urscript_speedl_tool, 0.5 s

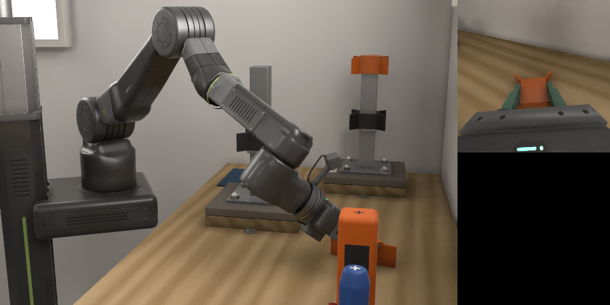R 238 397 1004, 79 59 18, 22 0 -98, 51. Camera 438, 0 23 97, 100 1 0

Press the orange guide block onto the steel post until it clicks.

speedl(in_tool([0.090, -0.012, -0.084, -0.05, 0.00, 0.04]), a=5)
rq_move(159)
